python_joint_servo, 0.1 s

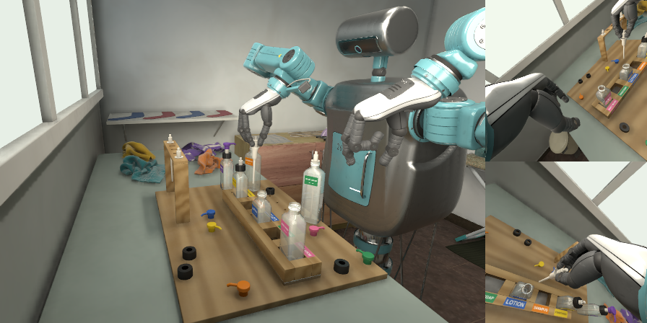R joints 125 9 -94 104 81 -96 107, 457 8 273, 1 -1 -100, 97 -26 1, 6, tips 15 32 125, 24 53 125, 7 53 125. L joints 89 91 -48 120 107 -79 20, 386 347 312, -6 -20 -98, -95 30 0, 25, tips 15 -19 124, 15 -74 125, 7 -44 74. Torso joints 298. Base. Camera 749 745 447, -32 -90 -28, -94 33 2
right.servo_j([2.183, 0.153, -1.649, 1.809, 1.411, -1.667, 1.872])
right.gripper.move(0.006)
right.move_thumb(0.015, 0.032, 0.125)
right.move_index(0.024, 0.053, 0.125)
right.move_middle(0.007, 0.053, 0.125)
left.servo_j([1.545, 1.591, -0.845, 2.099, 1.876, -1.376, 0.347])
left.gripper.move(0.025)
left.move_thumb(0.015, -0.019, 0.124)
left.move_index(0.015, -0.074, 0.125)
left.move_middle(0.007, -0.044, 0.074)
torso.move(0.298)
base.move(0.000, 0.000, 0.000)

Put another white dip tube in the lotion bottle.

right.servo_j([2.178, 0.106, -1.638, 1.820, 1.423, -1.684, 1.930])
right.gripper.move(0.000)
right.move_thumb(0.014, 0.038, 0.123)
right.move_index(0.023, 0.051, 0.125)
right.move_middle(0.007, 0.049, 0.123)
left.servo_j([1.545, 1.591, -0.845, 2.100, 1.875, -1.376, 0.349])
left.move_thumb(0.015, -0.018, 0.124)
